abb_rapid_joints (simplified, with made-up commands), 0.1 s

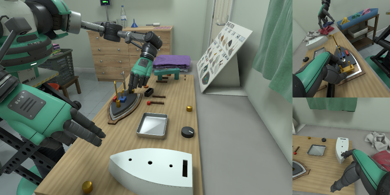R joints 131 96 -123 125 -95 53 -125, 453 -289 142, -4 52 -85, 96 -22 -18, 96, tips 15 -12 123, 24 105 124, 7 106 126, -10 40 66, -21 39 60. L joints 73 41 -71 86 112 -75 -47, 463 76 57, -31 -6 -95, -1 100 -6, 6, tips 18 -32 125, 19 -61 126, 6 -45 63, -10 -43 55, -22 -42 51. Torso joints 220. Base. Camera 669 -533 364, -21 85 -48, 98 21 -4
T_ROB_R: MoveAbsJ [130.8,96.4,-123.3,124.6,-95.0,52.7,-125.2], v10, fine, tool0;
T_ROB_R: g_MoveTo 96.0;
T_ROB_R: Set_thumb [14.8,-12.0,123.0];
T_ROB_R: Set_index [23.6,105.3,124.4];
T_ROB_R: Set_middle [6.5,105.7,125.5];
T_ROB_R: Set_ring [-9.6,39.9,66.0];
T_ROB_R: Set_little [-21.0,38.8,59.7];
T_ROB_L: MoveAbsJ [73.3,40.6,-71.3,86.0,112.3,-75.3,-47.4], v10, fine, tool0;
T_ROB_L: g_MoveTo 6.4;
T_ROB_L: Set_thumb [18.0,-31.7,124.5];
T_ROB_L: Set_index [18.9,-61.0,126.3];
T_ROB_L: Set_middle [6.4,-45.3,63.0];
T_ROB_L: Set_ring [-9.8,-43.4,55.4];
T_ROB_L: Set_little [-21.8,-41.5,50.6];
Set_torso [219.9];
Set_base [0.0,0.0,0.0];

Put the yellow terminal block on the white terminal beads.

T_ROB_R: MoveAbsJ [128.3,87.0,-123.3,125.0,-112.3,56.3,-98.4], v400, fine, tool0;
T_ROB_R: Set_thumb [15.0,-12.1,123.0];
T_ROB_R: Set_index [23.5,105.6,124.7];
T_ROB_R: Set_middle [6.5,105.9,125.5];
T_ROB_R: Set_ring [-9.7,39.9,65.5];
T_ROB_R: Set_little [-20.8,38.8,59.7];
T_ROB_L: MoveAbsJ [73.6,40.7,-71.1,86.1,112.4,-75.6,-47.1], v20, fine, tool0;
T_ROB_L: g_MoveTo 9.0;
T_ROB_L: Set_thumb [18.0,-30.3,124.5];
T_ROB_L: Set_index [18.9,-62.5,125.7];
T_ROB_L: Set_middle [6.4,-45.4,63.0];
T_ROB_L: Set_ring [-9.9,-43.6,55.2];
T_ROB_L: Set_little [-21.2,-40.7,51.1];
Set_base [0.0,0.1,0.0];
